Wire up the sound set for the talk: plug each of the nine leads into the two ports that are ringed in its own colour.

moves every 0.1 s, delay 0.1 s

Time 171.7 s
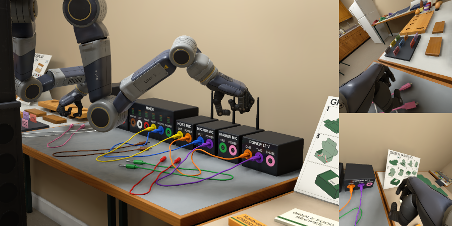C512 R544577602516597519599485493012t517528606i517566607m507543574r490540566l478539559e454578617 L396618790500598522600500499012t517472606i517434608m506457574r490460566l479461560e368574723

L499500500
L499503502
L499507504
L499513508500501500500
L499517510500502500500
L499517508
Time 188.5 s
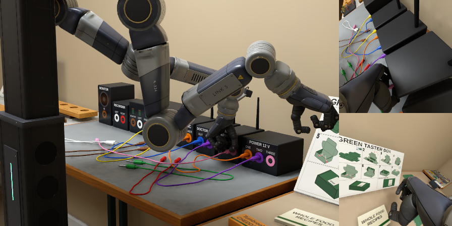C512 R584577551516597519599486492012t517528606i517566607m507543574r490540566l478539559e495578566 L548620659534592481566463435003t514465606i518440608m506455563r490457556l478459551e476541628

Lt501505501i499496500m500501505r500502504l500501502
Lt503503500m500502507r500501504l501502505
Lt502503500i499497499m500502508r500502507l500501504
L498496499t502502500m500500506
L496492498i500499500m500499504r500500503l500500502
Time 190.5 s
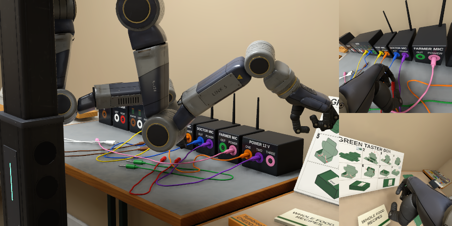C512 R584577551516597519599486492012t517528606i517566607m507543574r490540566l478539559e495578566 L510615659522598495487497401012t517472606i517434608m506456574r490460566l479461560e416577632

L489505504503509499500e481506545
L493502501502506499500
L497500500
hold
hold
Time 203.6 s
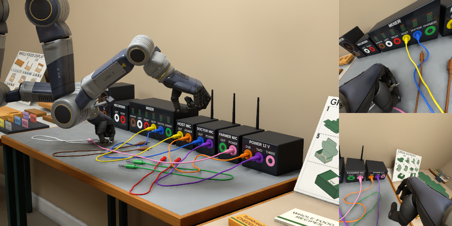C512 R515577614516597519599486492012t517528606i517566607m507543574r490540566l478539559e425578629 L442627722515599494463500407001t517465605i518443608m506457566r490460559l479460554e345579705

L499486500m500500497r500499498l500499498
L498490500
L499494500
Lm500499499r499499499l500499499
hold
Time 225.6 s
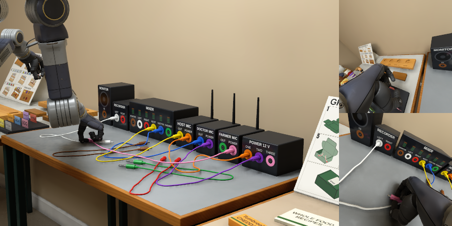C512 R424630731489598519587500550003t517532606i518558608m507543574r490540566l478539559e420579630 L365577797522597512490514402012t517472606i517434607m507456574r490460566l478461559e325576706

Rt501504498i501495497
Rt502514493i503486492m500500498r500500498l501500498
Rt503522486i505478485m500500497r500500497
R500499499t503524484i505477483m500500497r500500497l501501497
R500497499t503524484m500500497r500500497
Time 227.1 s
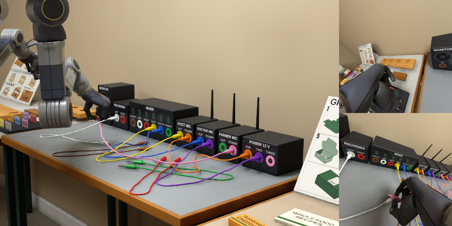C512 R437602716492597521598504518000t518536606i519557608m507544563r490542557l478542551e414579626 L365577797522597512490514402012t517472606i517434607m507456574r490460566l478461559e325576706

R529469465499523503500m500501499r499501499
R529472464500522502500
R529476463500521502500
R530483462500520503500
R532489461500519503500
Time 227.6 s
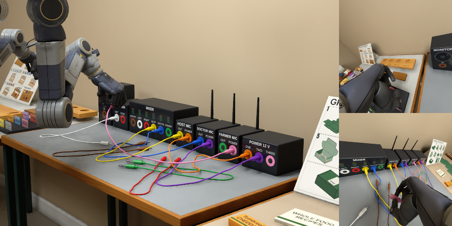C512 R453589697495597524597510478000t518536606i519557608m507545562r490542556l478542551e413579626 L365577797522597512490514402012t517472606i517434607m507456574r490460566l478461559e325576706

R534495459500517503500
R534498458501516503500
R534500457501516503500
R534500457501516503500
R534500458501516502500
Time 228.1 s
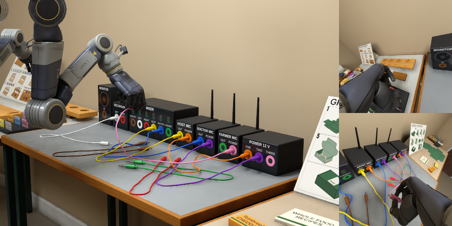C512 R471588674497596527585517450000t518536606i519557608m507545562r490542556l478542551e408579626 L365577796522597512490514402012t517472606i517434607m507456574r490460566l478461559e325576706

R534500458501516502500
R534500458502514503500
R534500458502511502500
R534501458502509502500e518500498
R534501458502507502500
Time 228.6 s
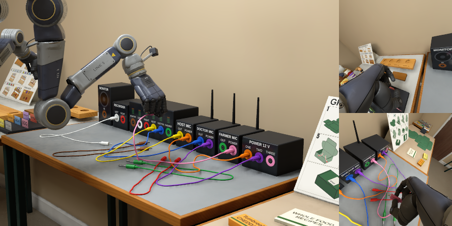C512 R490588652499595531569523432000t518536606i519557608m507545562r490542556l478542551e414579627 L365577797522597512490514402012t517472606i517434607m507456574r490460566l478461559e325576706

R534501457502506502500
R533501459502505502500
R530501462502504502500
R526501468501503501500
R518500477501503500500
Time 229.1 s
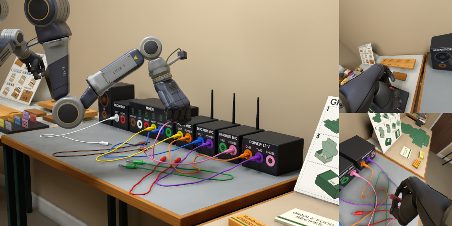C512 R507589631497594535562529427000t518536606i519557608m507545562r490542556l478542551e427577623 L365577796522597512490514402012t517472606i517434607m507456574r490460566l478461559e325576706

R510499486
R504499494500501500500
hold
R499500500
hold
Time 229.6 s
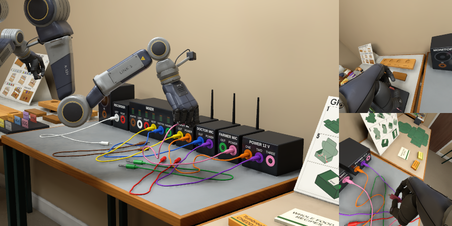C512 R510589627498593536561530426000t518536606i519557608m507545562r490542556l478542551e430577622 L365577796522597512490514402012t517472606i517434607m507456574r490460566l478461559e325576706

hold
hold
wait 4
B502494500
B507482500
B512467500
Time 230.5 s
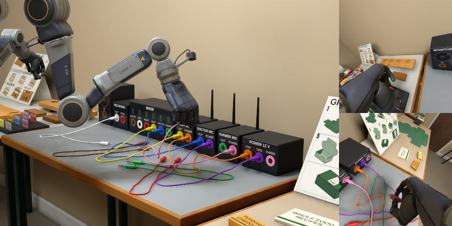C512 R511588627498594535561529426000t518536606i519557608m507545562r490542556l478542551e433577621 L366577796522597512490514402012t517472606i517434607m507456574r490460566l478461559e328576705

R505503496 B516455500
B518448499
B519447499
B517452499
B514462500
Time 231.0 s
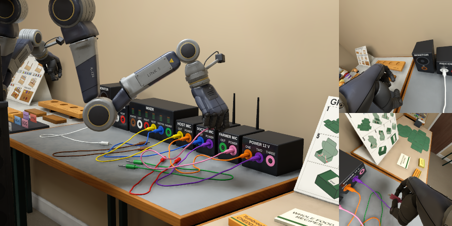C512 R536590611498593536560530426000t518536606i519557608m507545562r490542556l478542551e457576606 L391576781522597512489515402012t517472606i517434607m507456574r490460566l478461559e352576690

B509475500
B504489500
hold
Rt504524483r500501500
hold
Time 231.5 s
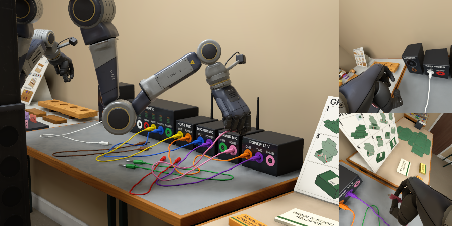C512 R543589607498593536561529426000t518536606i519557608m507545562r490542556l478542551e462577603 L398577777522597512490514402012t517472606i517434607m507456574r490460566l478461559e358576687

hold
hold
hold
hold
hold
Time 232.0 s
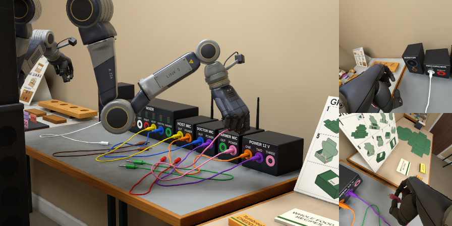C512 R543589607498593536561530426001t519536606i519557608m507545562r490543556l478542551e463577603 L399577777522597512489515402012t517472606i517434607m507456574r490460566l478461559e358576687

hold
hold
hold
hold
hold
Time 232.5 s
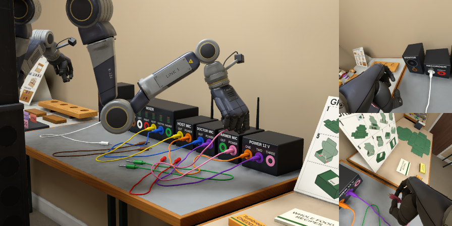C512 R543589607498593536561530426001t519535606i519557608m507545562r490543556l478542551e463577603 L399577777522597512490514402012t517472606i517434607m507456574r490460566l478461559e358576687

hold
hold
R501504501
R505510504
R509518508
R513525511
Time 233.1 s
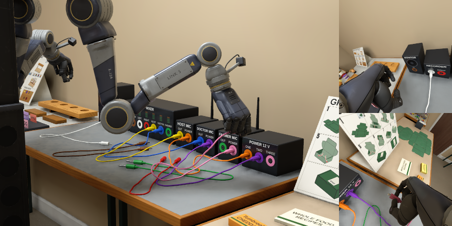C512 R546593609498593536561530426001t519535606i519557608m507545562r490543556l478542551e462577603 L399577777522597512490514402012t517472606i517434607m507456574r490460566l478461559e358576687

R517533514
R519537516
R518534515
R515529512
R510521508
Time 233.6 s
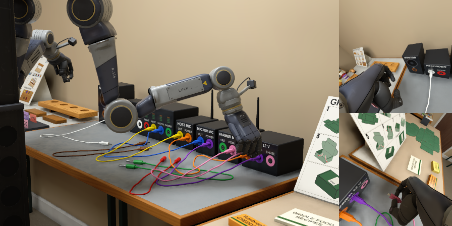C512 R555612617497593536561530426001t519535606i519557608m507545562r490543556l478542551e465576604 L399577777522597512490514402012t517472606i517434607m507456574r490460566l478461559e358576687

R505512505
R502505502
hold
hold
hold
hold
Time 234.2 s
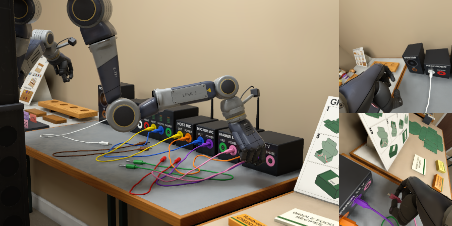C512 R557615618498593536561529426001t519535606i519557608m507545562r490543556l478542551e466576605 L399577777522597512490514402012t517472606i517434607m507456574r490460566l478461559e358576687

hold
R503501503
R508503507
R514506513
R518509516
R519509517
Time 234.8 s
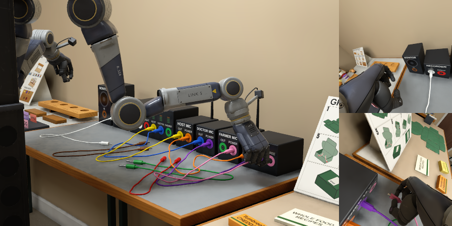C512 R563618623498593536561530426001t519535606i519557608m507545562r490543556l478542551e472574605 L399577777522597512490514402012t517472606i517434607m507456574r490460566l478461559e358576687

R516506515
R510503509
R506500505
R504499504
R504499504500501500500
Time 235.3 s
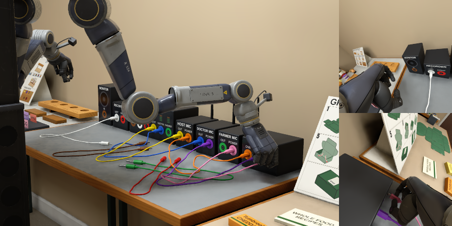C512 R569620629498593536561530426001t519535606i519557608m507545562r490543556l478542551e478571607 L399577777522597512490514402012t517472606i517434607m507456574r490460566l478461559e358576687

R504499504499504500500e509495500
R504499504499507501500
R505498505499508501500
R506498506499508502500
R507498507499508502500
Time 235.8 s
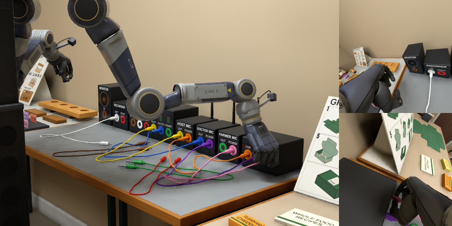C512 R570620630499594534551530419001t518536606i519557608m507545562r490543556l478542551e483568608 L398577776522597512490515402012t517472606i517434607m507456574r490460566l478461559e358576687

R509497508498508501500
R510497509499507500500
R511497510500504500500
R510497509500502500500
R510497508500500499500t506523484
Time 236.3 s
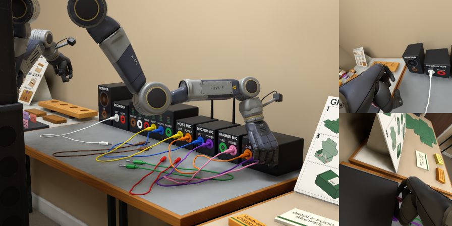C512 R571620631500595532540529413000t514536605i518558609m507545562r490543556l478542551e487566611 L398577776522597512489515402012t517472606i517434607m507456574r490460566l478461559e358576687

hold
hold
hold
hold
R508497507502491497500
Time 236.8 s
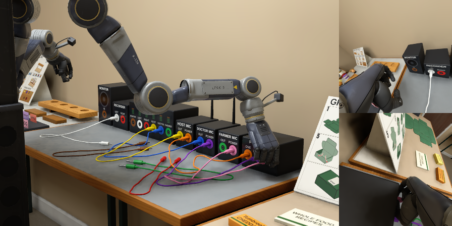C512 R572620631500595531540529413000t512537605i518558609m507545562r490543556l478542551e487566611 L398577776522597512490515402012t517472606i517434607m507456574r490460566l478461559e358576687

R508497507504484495500
R508498508503487496500
R507497509
hold
hold
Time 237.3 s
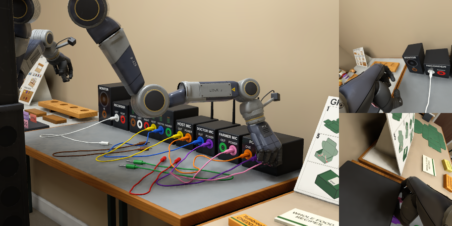C512 R573620632499594534553530420000t513537605i518558609m507545562r490543556l478542551e485567609 L398577776522597512490515402012t517472606i517434607m507456574r490460566l478461559e358576687

hold
hold
R503498504500499499500 L503504497
R500498500500500500500t506518489i504480486 L506508491499501500500
R500499500t502507497i501492496 L510514482498503500500
R500498501t499500500i500501500 L514520472498504500500
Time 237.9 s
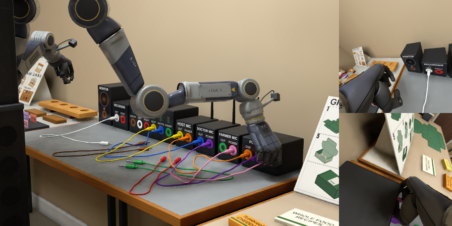C512 R572620631499594534552530420000t513536605i518557609m507545562r490543556l478542551e484568609 L401580772522597510488513402012t517472606i517434607m507456574r490460566l478461559e352574683

R499496501t500498500i500502500 L519526464497505500500
R498493500t500497501i500503500 L523529460497506500500
R495487496t500496500i500503499 L527530460497506500500e474483492
R490481492t502494500i499507498m500499505r500498503l501498503 L528531461496506500500
R483476488499498499500t503495500i499505498m500498507r500497504l500499503 L529531462496507500500
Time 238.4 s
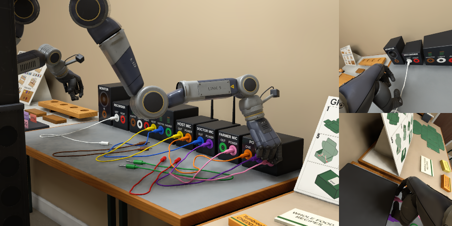C512 R571615630499594534553530420008t513531606i518564608m507545564r490542557l478541552e482569608 L414596751522598503478508403012t517472606i517434607m507456574r490460566l478461559e336564676

R476473483498495499500t503497500i499502499m500499508r500500505l500499504 L529530462496507500500
R468470480496489497500t503499500m499500506r500500504 L529531461496506500500
R462468480494483494500m499500504r500500502 L528530462497506500500
R458466481492476491500m500500503r500500502l500500502 L524527465497505500500e504505508
R457464483491471489500r500500502 L519523470497504501500e505505509
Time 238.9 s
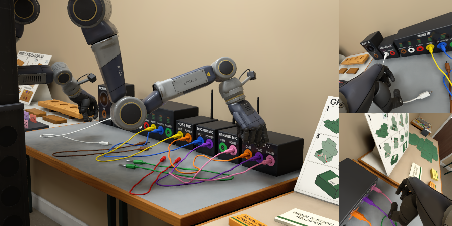C512 R553599620500597526573517434012t517528606i517566607m506543573r490541563l478540556e464576604 L429612731521598495467502405012t517472606i517434607m507456574r490460566l478461559e336565678

R458462486492469487500r500500502 L514516479498504501500
R461462488493468486500r500500502l501500501 L509509487
R466466490495471487500 L503505494499501500500
R473471492497475488500r500499501 L500501498
R481479495498482491500r500499501l500499501
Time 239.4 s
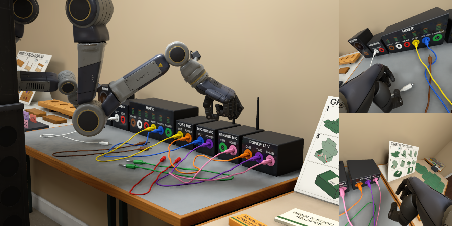C512 R534580614513598518598490481012t517528606i517566607m506543574r490541565l478540558e440579610 L433617724520598492464500407012t517472606i517434607m507456574r490460566l478461559e338567680

R489487497499489494500
R495494499500494497500
Rl501500501
hold
hold
hold
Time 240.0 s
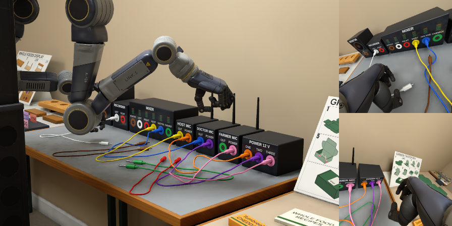C512 R532576613517597518599485492012t517528606i517566607m506543574r490540566l479539560e437579612 L434617724520598492464500407012t517472606i517434607m507456574r490460566l478461559e338567680

hold
L499500501
hold
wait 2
L502503498
L505507497500500499500
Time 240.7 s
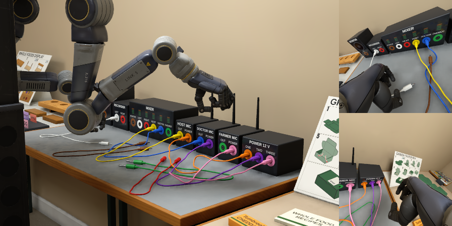C512 R532576613517597518599485492012t517528606i517566607m506543574r490540566l479539560e437579612 L434618724520598492464500407012t517472606i517434607m507456574r490460566l478461559e338567680

L508513496
L510517494
L508518495
L505516497
L502513498
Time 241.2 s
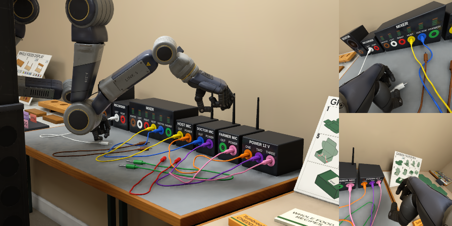C512 R532576613516597518599485492012t517528606i517566607m506543574r490540566l479539560e437579612 L438626722520598492464500407012t517472606i517434607m507456574r490460566l478461559e342569681

L500510499
L499507500
L499504500t500496500i500504500
Lt500495500
Li500505500
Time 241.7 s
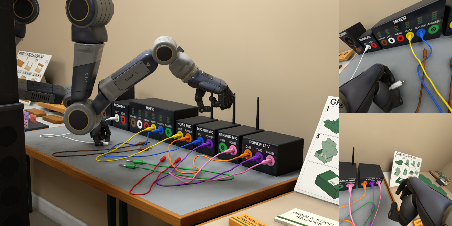C512 R532576613516597518599485492012t517528606i517566607m506543574r490540566l479539560e437579612 L438630722520598492464500407007t517469606i518436608m507456574r490460566l478461559e342569681

Li500505500
Li500505500
Lt500498500i500505500
Lt500501500i500501500
Lt502492495i502508495m500500499r500500499l501500499
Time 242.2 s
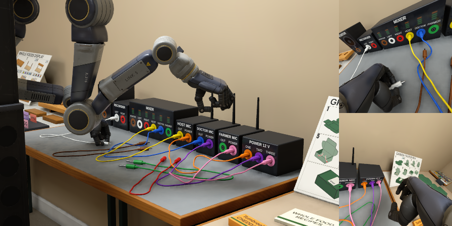C512 R532576613516597518599485492012t517528606i517566607m506543574r490540566l479539560e437579612 L438630722521598492464500407003t517467607i518442608m507456574r490460566l478461559e342569681

Lt503482489i504516488m500500497r500500497l501500497
Lt504476485i505521484
Lt503478486m500500497r500500497l501500497
L500497499t502477485i505523484m500500497r500500497
L500493499m500500497l501499498
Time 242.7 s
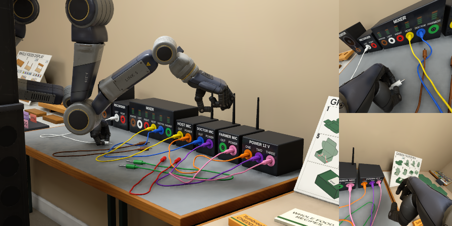C512 R532576613516597518599485492012t517528606i517566607m506543574r490540566l479539560e437579612 L438629722520598492464500407000t519464605i519443607m507456570r490460562l479461555e342569681

L499487500m500500497r500500497l500500498
L499481501
L501477503499496500500i505523482m500500497r500499497l500500498
L502476506497490501500
L505479512495482501500m500500497l500499499
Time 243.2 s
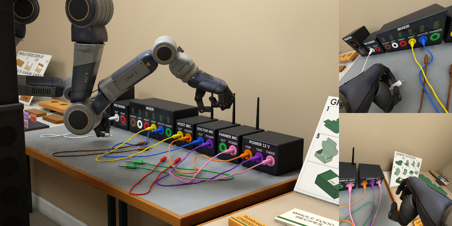C512 R532576613517597518599485492012t517528606i517566607m506543574r490540566l479539560e437579612 L439619723521597491470498404000t518464606i519443608m507456565r490459558l479461552e344570680

L507484517493476501500
L510490522492471501500m500499498r499499499l500499499
L512495525491468501500
L514498527490466499500
L514500527490467498500r500498499l500499499
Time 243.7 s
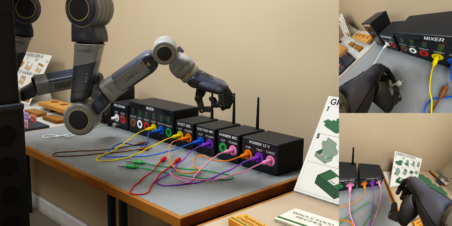C512 R532576613516597518599485492012t517528606i517566607m506543574r490540566l479539560e437579612 L445615735526596489525482405000t518464606i519443608m507455563r490459557l478459551e367578686

L513501525492470497500
L512501521494474497500
L509500515496482498500
L505500510497489498500
L502500505499495499500
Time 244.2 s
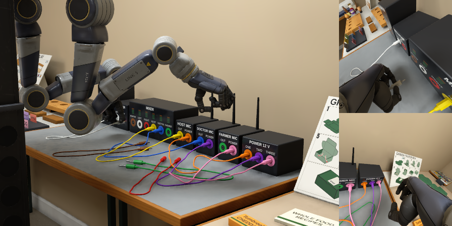C512 R532576613516597518599485492012t517528606i517566607m506543574r490540566l479539560e437579612 L452615745534593491560470425000t518464606i519443608m507455563r490457556l478458551e383579694

hold
L499499499500500500500
hold
hold
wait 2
L503502503
